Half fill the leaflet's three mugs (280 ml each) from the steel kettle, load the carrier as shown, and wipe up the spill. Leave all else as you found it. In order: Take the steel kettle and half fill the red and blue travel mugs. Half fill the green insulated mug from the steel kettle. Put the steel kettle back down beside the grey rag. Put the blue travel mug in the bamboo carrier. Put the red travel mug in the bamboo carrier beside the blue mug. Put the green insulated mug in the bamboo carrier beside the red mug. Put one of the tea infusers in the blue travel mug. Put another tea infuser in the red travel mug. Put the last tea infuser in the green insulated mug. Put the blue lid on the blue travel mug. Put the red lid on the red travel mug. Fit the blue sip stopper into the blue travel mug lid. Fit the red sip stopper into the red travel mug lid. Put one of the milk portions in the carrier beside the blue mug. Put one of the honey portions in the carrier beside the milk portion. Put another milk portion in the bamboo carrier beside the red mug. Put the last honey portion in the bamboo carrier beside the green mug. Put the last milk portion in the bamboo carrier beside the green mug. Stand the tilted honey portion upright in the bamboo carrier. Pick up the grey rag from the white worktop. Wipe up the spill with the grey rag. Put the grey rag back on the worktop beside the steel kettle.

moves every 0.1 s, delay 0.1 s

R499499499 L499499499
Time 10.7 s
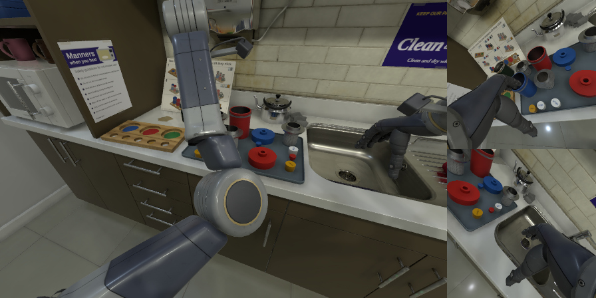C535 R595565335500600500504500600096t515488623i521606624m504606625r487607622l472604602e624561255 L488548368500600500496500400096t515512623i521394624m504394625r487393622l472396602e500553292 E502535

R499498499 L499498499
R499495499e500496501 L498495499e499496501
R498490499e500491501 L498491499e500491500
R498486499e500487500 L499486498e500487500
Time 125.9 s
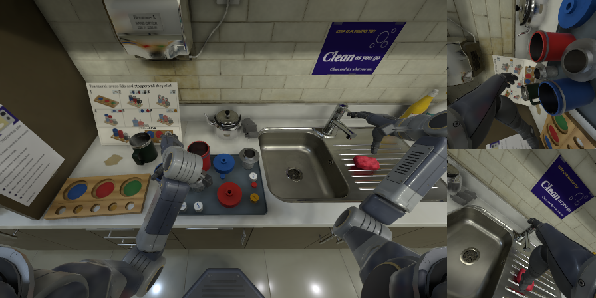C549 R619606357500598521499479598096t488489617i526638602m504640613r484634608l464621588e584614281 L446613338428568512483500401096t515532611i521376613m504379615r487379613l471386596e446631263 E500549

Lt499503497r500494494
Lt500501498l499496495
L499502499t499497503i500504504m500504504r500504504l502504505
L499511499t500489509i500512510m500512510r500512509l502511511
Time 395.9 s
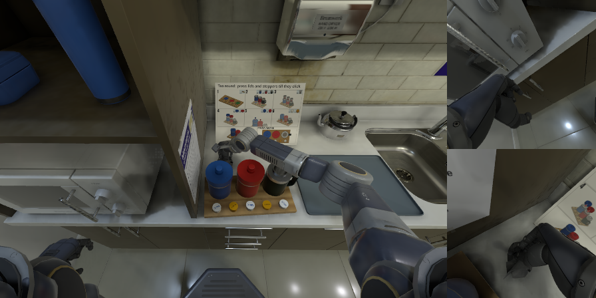C549 R497657370489598485459509591000t515539625i522551626m504549626r487546622l472549609e575594305 L391654272501600500501500400029t515484624i515423625m506457574r490460566l478461559e455633237 E500549

R510506488494500498500e505497500
R518506491496500498500
R521506494
R523506496
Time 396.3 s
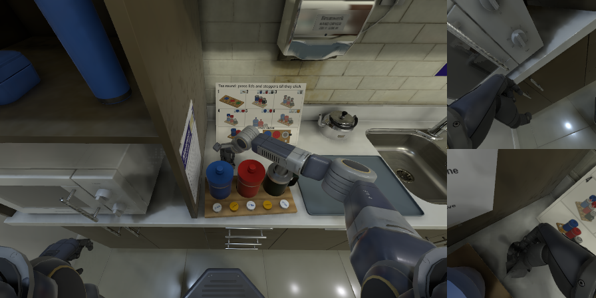C549 R502657367491597479459516590000t515539625i522551626m504549626r487546622l472549609e578592305 L391654272501600500501500400029t515484624i515423625m506457574r490460566l478461559e455633237 E500549

R522506498
R515506498
hold
hold
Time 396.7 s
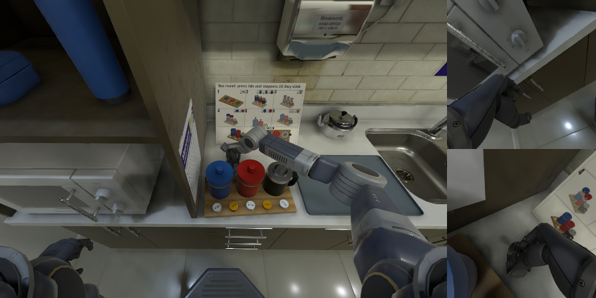C549 R506657367491597479459516590000t515539625i522551626m504549626r487546622l472549609e581593303 L391654272501600500501500400029t515484624i515423625m506457574r490460566l478461559e455633237 E500549

hold
R511506498499500500500
R519506498
R523506498
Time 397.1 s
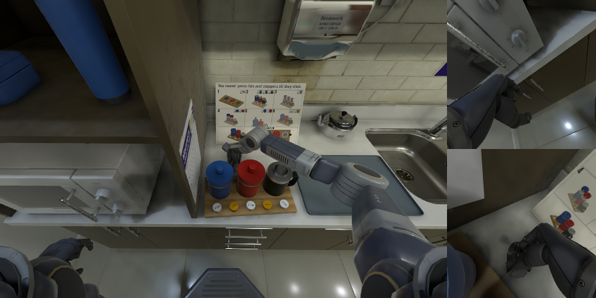C549 R510657367491597478459516590000t515539625i522551626m504549626r487546622l472549609e583594302 L391654272501600500501500400029t515484624i515423625m506457574r490460566l478461559e455633237 E500549

R523506497
R523506497e512500493
R523506498
R523506498
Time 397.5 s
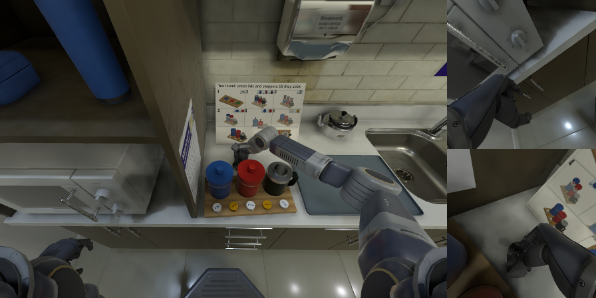C549 R517657367491597478459516590000t515539625i522551626m504549626r487546622l472549609e587594299 L391654272501600500501500400029t515484624i515423625m506457574r490460566l478461559e455633237 E500549

R522506497
R523506497
R523504498
R519496500
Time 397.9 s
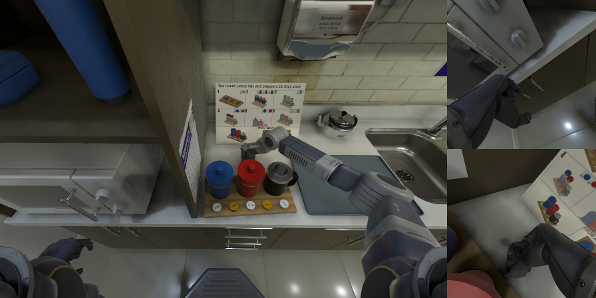C549 R525657366491597479459516590000t515539625i522551626m504549626r487546622l472549609e592594296 L391654272501600500501500400029t515484624i515423625m506457574r490460566l478461559e455633237 E500549

R514485502
R508473504e507485504
R503465504e505481508
R500462505e502481509
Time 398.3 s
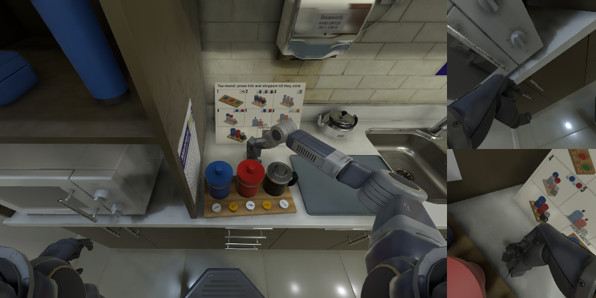C549 R529648367491597478459517590000t515539625i522551626m504549626r487547622l472549609e594591295 L391654272500600500501500400029t515484624i515423625m506457574r490460566l478461559e455633236 E500549

R499463505e500482509
R500464505e499482509
R500464505e499482509
R500463506e498481509
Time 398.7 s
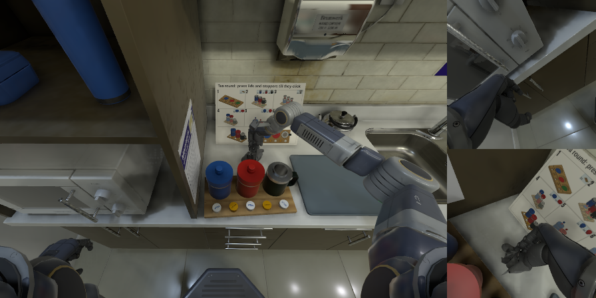C549 R529631370491597478459517590000t515539625i522551626m504549626r487547622l472549609e596581299 L391654272501600500501500400029t515484624i515423625m506457574r490460566l478461559e455633236 E500549

R501463506e498481508
R506463506501501500500
R513464505502502499500
R528470505505505498500
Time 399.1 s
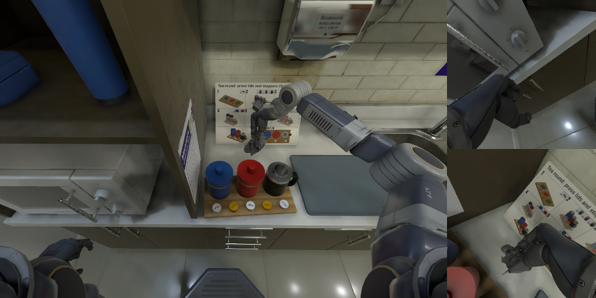C549 R531617373491597479460516590000t515539625i522551626m504550626r487547622l472549609e596575301 L391654272501600500501500400029t515484624i515423625m506457574r490460566l478461559e455633236 E500549

R543480504508507497500e523492482
R552487503510508497500e527497475
R554491502511508497500e526501472
R554492502511509497500e523502472
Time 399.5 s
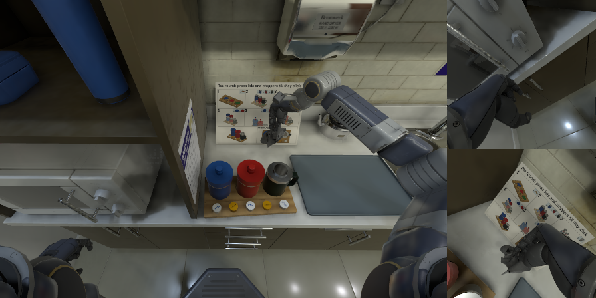C549 R550608376494600492471506595000t515539625i522551626m504550626r487547622l472549609e604571294 L391654271501600500501500400029t515484624i515423625m506457574r490460566l478461559e455633236 E500549

R553493502510509497500e520503473
R544493502508507497500e515504477
R533494502507505498500e509503485
R518497501504503499500
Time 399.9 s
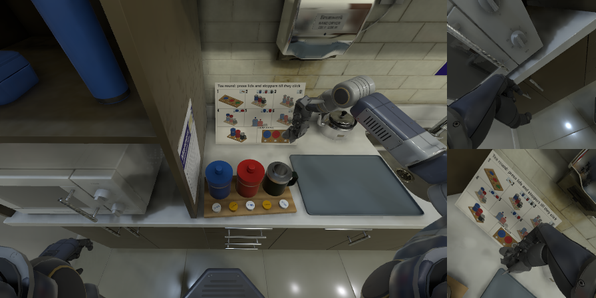C549 R571605378498600507482493598000t515539625i522551626m504550627r487547622l472549609e613572282 L390654272500600500501500400029t515484624i515423625m506457574r490460566l478461559e454633236 E500549

R506499499
hold
hold
hold
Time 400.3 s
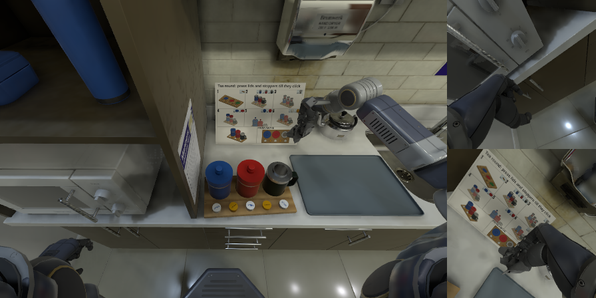C549 R574605378499600509484491598000t515539625i522551626m504550627r487547622l472549609e615573280 L391654272501600500501500400029t515484624i515423625m506457574r490460566l478461559e455633236 E500549

hold
hold
hold
hold
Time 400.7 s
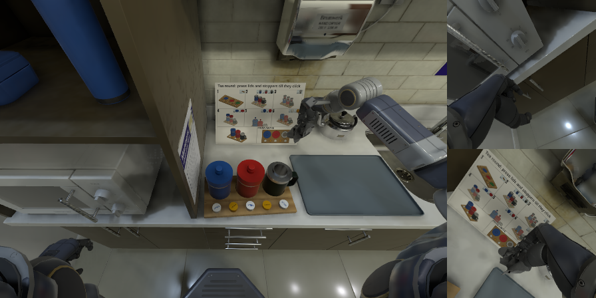C549 R574605378499600509484491598000t515539625i522551626m504550627r487547622l472549609e615573280 L391654272500600500501500400029t515484624i515423625m506457574r490460566l478461559e455633236 E500549

hold
hold
hold
hold
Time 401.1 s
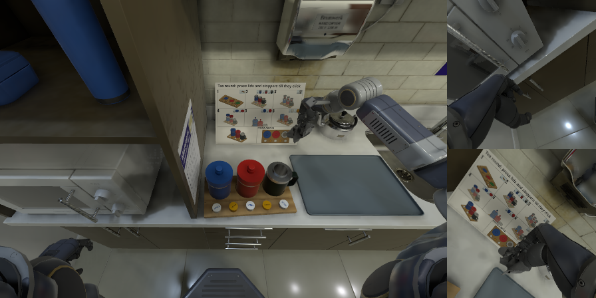C549 R574605378499600509484491598000t515539625i522551626m504550627r487547622l472549609e615573280 L391654272500600500501500400029t515484624i515423625m506457574r490460566l478461559e455633236 E500549

hold
B500496500
B500489500
B500481500
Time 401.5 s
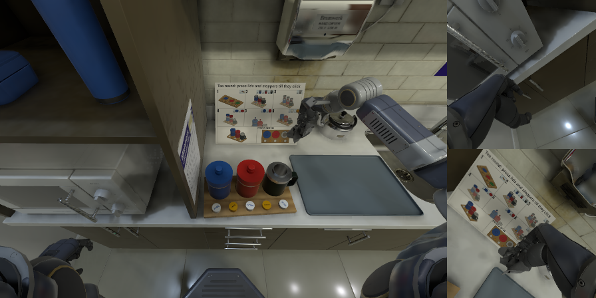C549 R575605378499600509484491598000t515539625i522551626m504550627r487547622l472549609e615573280 L391654272501600500501500400029t515484624i515423625m506457574r490460566l478461559e455633236 E500549

B500473500
B501466500
B501460500
B501454500
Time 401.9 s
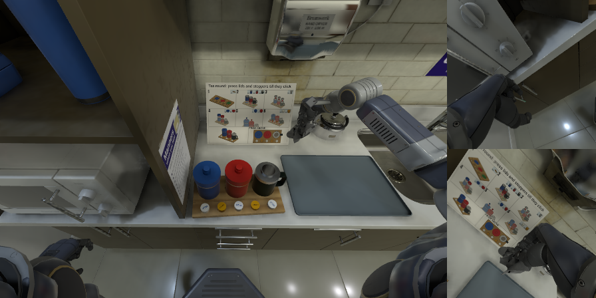C549 R575605378499600509484491598000t515539625i522551626m504550627r487547622l472549609e615573280 L391654272501600500501500400029t515484624i515423625m506457574r490460566l478461559e455633236 E500549

B500449500
B500444500
B501440500
B501437499
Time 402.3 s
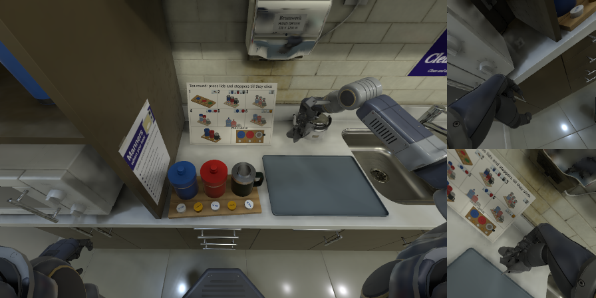C549 R575605378499600509484491598000t515539625i522551626m504550627r487547622l472549609e615573280 L391654272501600500501500400029t515484624i515423625m506457574r490460566l478461559e455633237 E500549

B501435499
B501434500
B501433500
B501434500
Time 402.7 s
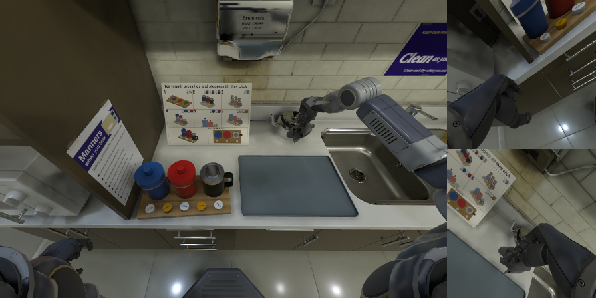C549 R574605378499600509484491598000t515539625i522551626m504550627r487547622l472549609e615573280 L391654272500600500501500400029t515484624i515423625m506457574r490460566l478461559e455633236 E500549

B501435500
B501437500
B501440500
B500444500
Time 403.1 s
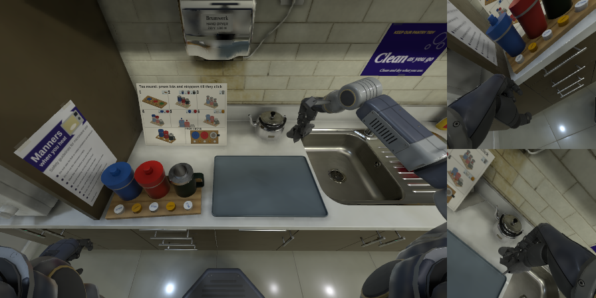C549 R574605378498600509484491598000t515539625i522551626m504550627r487547622l472549609e611573280 L390654272500600500501500400029t515484624i515423625m506457574r490460566l478461559e451633236 E500549

B500448500
B501453500
B501460499
B500466499
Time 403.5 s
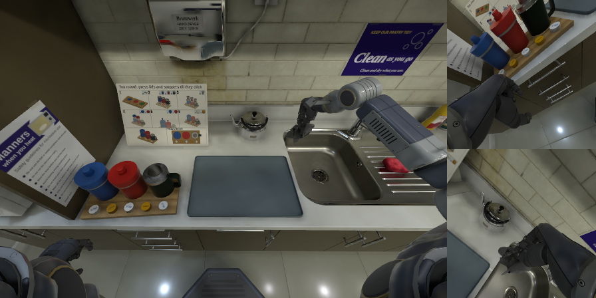C549 R574605378498600509484491598000t515539625i522551626m504550627r487547622l472549609e614573280 L390653272500600500501500400029t515484624i515423625m506457574r490460566l478461559e454633237 E500549

B500473500
B500480501
B500488500
hold
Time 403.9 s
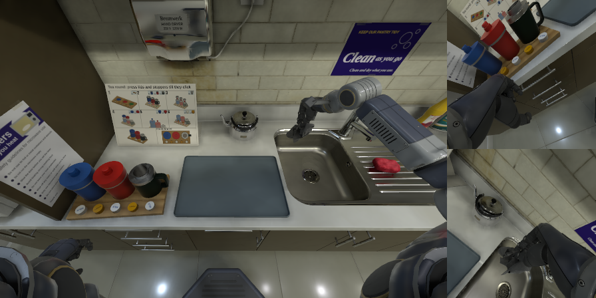C549 R574605378498600509484491598000t515539625i522551626m504550627r487547622l472549609e614573280 L390654272500600500501500400029t515484624i515423625m506457574r490460566l478461559e453633237 E500549

hold
hold
hold
hold
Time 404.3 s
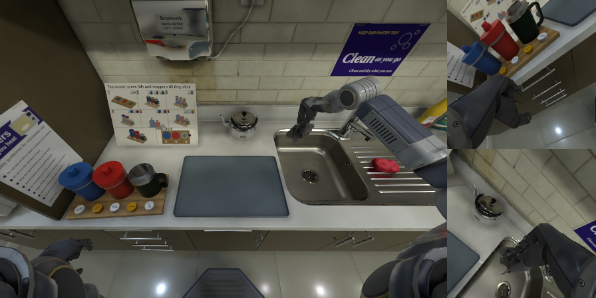C549 R574605378499600509484491598000t515539625i522551626m504550627r487547622l472549609e615573280 L391654272501600500501500400029t515484624i515423625m506457574r490460566l478461559e455633236 E500549

hold
hold
hold
hold
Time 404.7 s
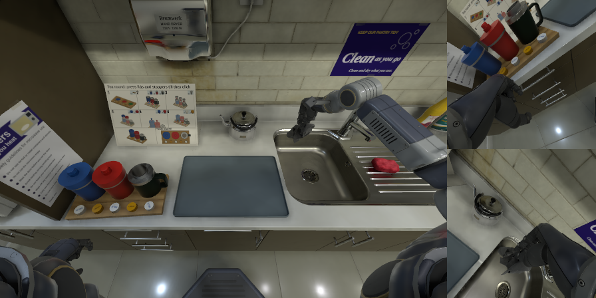C549 R574605378499600509484491598000t515539625i522551626m504550627r487547622l472549609e614573280 L390654272500600500501500400029t515484624i515423625m506457574r490460566l478461559e454633236 E500549

hold
hold
hold
R487499504502501500500
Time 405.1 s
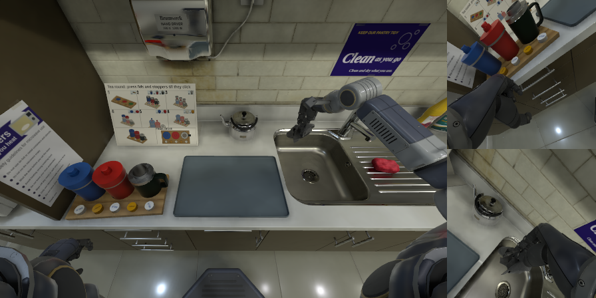C549 R574605378499600509484491598000t515539625i522551626m504550627r487547622l472549609e615573280 L391654272500600500501500400029t515484624i515423625m506457574r490460566l478461559e455633236 E500549

R473500511504502500500
R463502521505503500500
R460505530507505500500e478502529
R466509537508505501500e474502531
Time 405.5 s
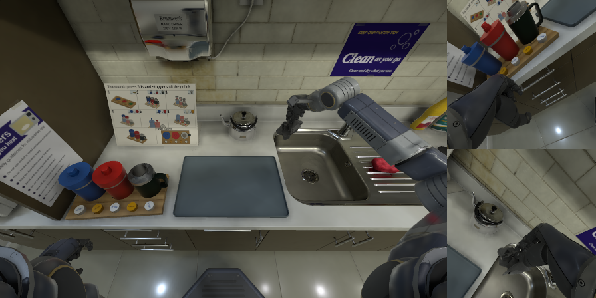C549 R562606386499599515487485598000t515539625i522551626m504550627r487547622l472549609e610574286 L390654272500600500501500400029t515484624i515423625m506457574r490460566l478461559e455633236 E500549

R475512543508505501500
R485515546508505500500
R491517548508504500500
R496519547508504500500e466506523
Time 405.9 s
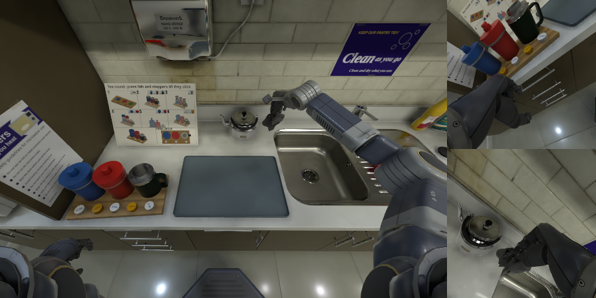C549 R552613408499596526495474596000t515539625i522551626m504550627r487547622l472549609e594577301 L391654272500600500501500400029t515484624i515423625m506457574r490460566l478461559e455633236 E500549

R498522543507504500500e465505520
R499525532506503500500e469508515
R500528520504502500500
R501530509
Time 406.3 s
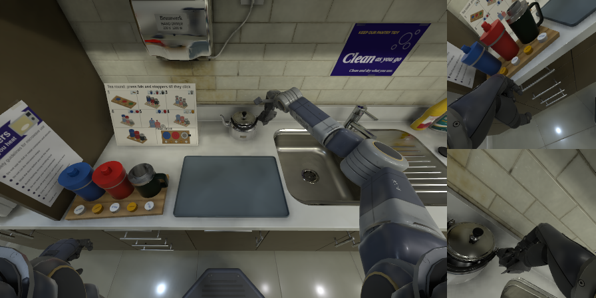C549 R551623422500595533499467595000t515539625i522551626m504550627r487547622l472549609e584578307 L391654271501600500501500400029t515484624i515423625m506457574r490460566l478461559e455633236 E500549

R502529502
R502528499
R501527499
R500526499
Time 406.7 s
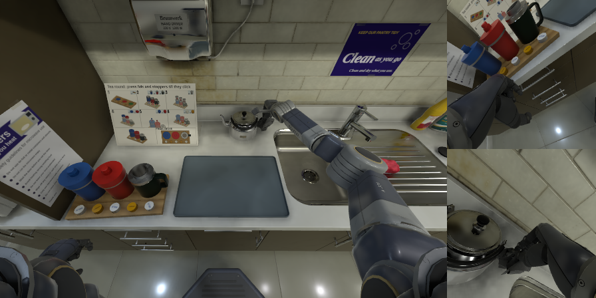C549 R552636424500594534500466594000t515539625i522551626m504550627r487547622l472549609e577584308 L391654271501600500501500400029t515484624i515423625m506457574r490460566l478461559e455633236 E500549

R500525499
R500526499
R501525499
R500521498
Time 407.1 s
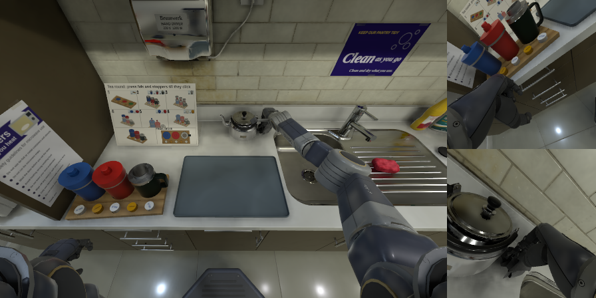C549 R552647424500594534499466594000t515539625i522551626m504550627r487547622l472549609e572588309 L391654271501600500501500400029t515484624i515423625m506457574r490460566l478461559e455633236 E500549

R500515498
R500508498501501500500
hold
R500499498
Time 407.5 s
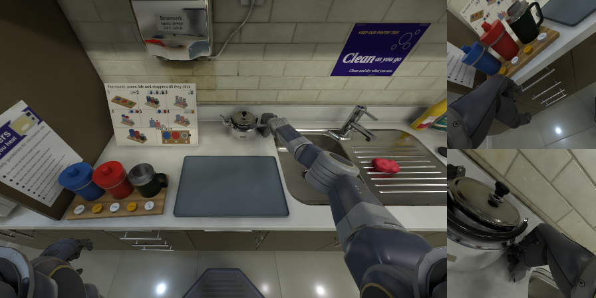C549 R552653424501594534500466594000t515539625i522551626m504550627r487547622l472549609e567590309 L391654271501600500501500400029t515484624i515423625m506457574r490460566l478461559e455633236 E500549

hold
Rt507544473i495473485m501485491l500501500
R500499498t504529486i497487494m500497496r499510502l497509503
Rt500493499i499515501m499521500r498524502l498523504
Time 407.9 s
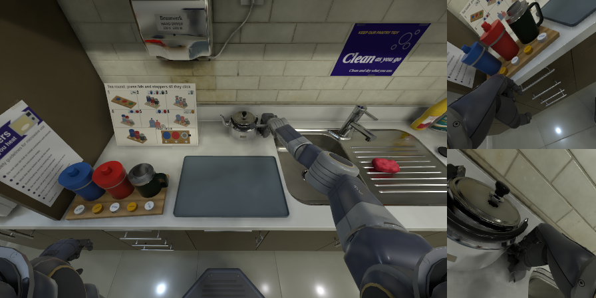C549 R552653424501594534500466594000t515539625i522551626m504551627r487549622l472551610e566590309 L391654271501600500501500400029t515484624i515423625m506457574r490460566l478461559e455633236 E500549

Rt500467501i500533501m500532500r499538500l499537500
Rt501460500i501537499m501536499r501533499
Rt500467499i500527498m501523498r502520498l502516497
Rt500488498r502509498l502509497
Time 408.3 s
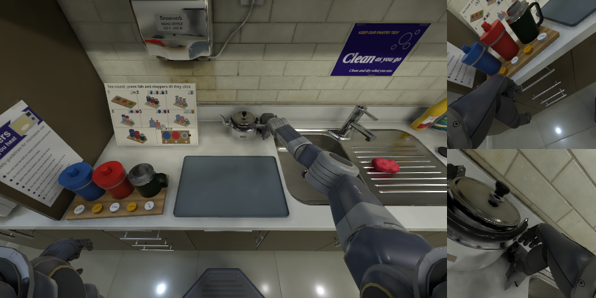C549 R552653424501594534500466594066t515506625i521587626m504587626r487587623l471585611e566590309 L391654271501600500501500400029t515484624i515423625m506457574r490460566l478461559e455633236 E500549

Ri500502499l501507498
hold
hold
hold
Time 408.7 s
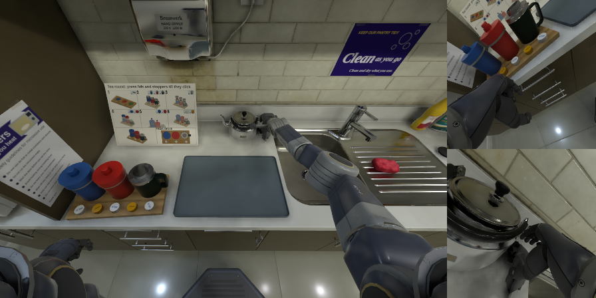C549 R552653424501594534500466594071t515504624i521589625m504590625r488590621l472591609e566590309 L391654271501600500501500400029t515484624i515423625m506457574r490460566l478461559e455633236 E500549

hold
hold
hold
hold
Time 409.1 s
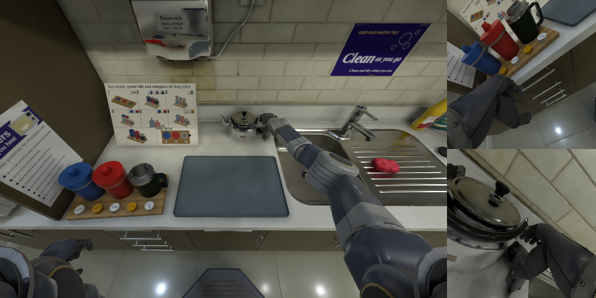C549 R552653424501594534500466594071t515504624i521589625m504590625r488590621l472591609e566590309 L391654271501600500501500400029t515484624i515423625m506457574r490460566l478461559e455633236 E500549

hold
hold
hold
hold
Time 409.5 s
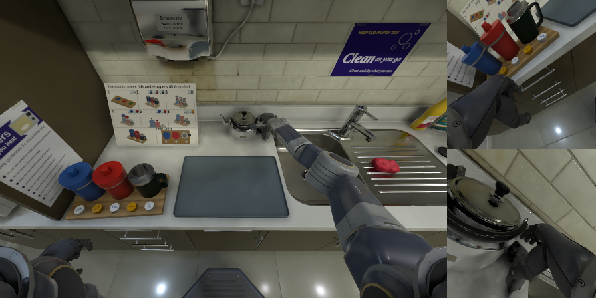C549 R552653424501594534500466594071t515504624i521589625m504590625r488590621l472591609e566590309 L391654271501600500501500400029t515484624i515423625m506457574r490460566l478461559e455633236 E500549

hold
R500498498
R500491497
R500482496e517493499
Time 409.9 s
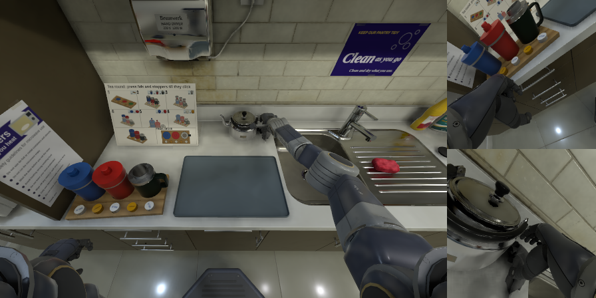C549 R552653424501594534500466594071t515504624i521589625m504590625r488590621l472591609e566590309 L391654271501600500501500400029t515484624i515423625m506457574r490460566l478461559e455633236 E500549

R500474495
R500470493
R501466490
R502464485
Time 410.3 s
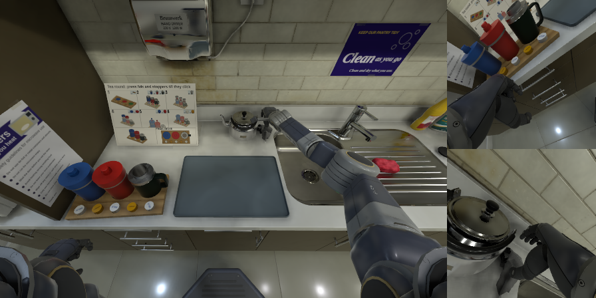C549 R552640422501594535500465594071t515504624i521589625m504590625r488590621l472591609e578587307 L391654271501600500501500400029t515484624i515423625m506457574r490460566l478461559e455633236 E500549

R504465476
R506468468e536495481
R509474460
R510478455499499501500
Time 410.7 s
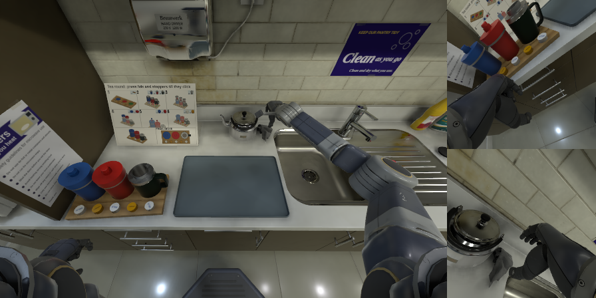C549 R554627412501594535500465594071t515504624i521589625m504590625r488590621l472591609e590585301 L391654271501600500501500400029t515484624i515423625m506457574r490460566l478461559e455633236 E500549

R509480453
R509480453e528500471
R509481453e526497470
R509481455e523497471
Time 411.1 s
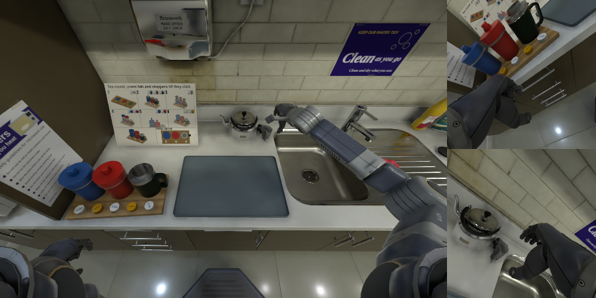C549 R558618392500594535500465594071t515504624i521589625m504590625r488590621l472591609e604587288 L391654272501600500501500400029t515484624i515423625m506457574r490460566l478461559e455633236 E500549

R508484461e517498475
R506488470
R503493483
hold
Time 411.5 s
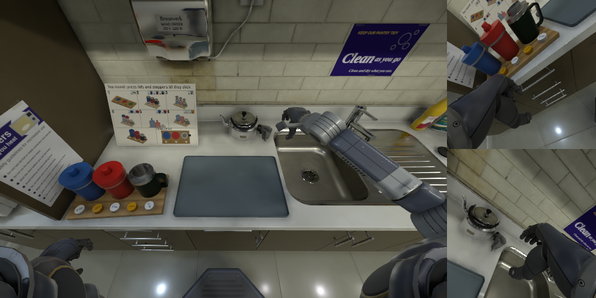C549 R561611377500594535500465594071t515504624i521589625m504590625r488590621l472591609e612587276 L391654272500600500501500400029t515484624i515423625m506457574r490460566l478461559e455633237 E500549

hold
R499500500
hold
hold
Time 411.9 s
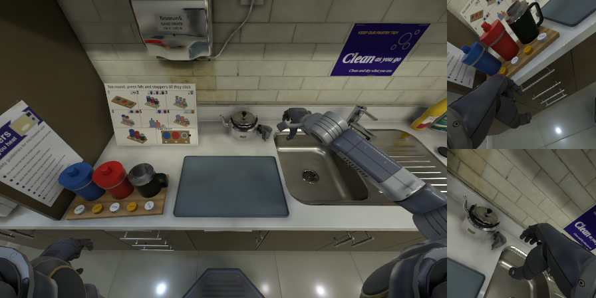C549 R561611377500594534500466594071t515504624i521589625m504590625r488590621l472591609e613586275 L391654272501600500501500400029t515484624i515423625m506457574r490460566l478461559e455633236 E500549

R500499498
R501499499
R501500499
hold
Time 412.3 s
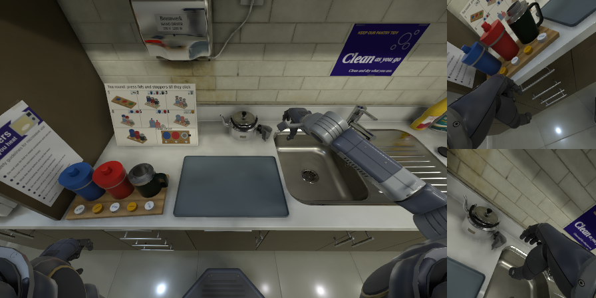C549 R562611377500594534500466594071t515504624i521589625m504590625r488590621l472591609e613586275 L391654272501600500501500400029t515484624i515423625m506457574r490460566l478461559e455633236 E500549

hold
hold
hold
hold
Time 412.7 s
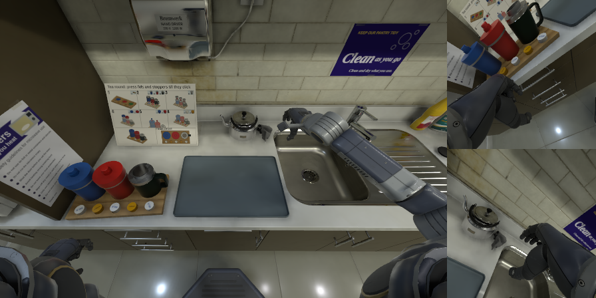C549 R562612377500594534500466594071t515504624i521589625m504590625r488590621l472591609e613586275 L391654272501600500501500400029t515484624i515423625m506457574r490460566l478461559e455633236 E500549

hold
hold
hold
hold
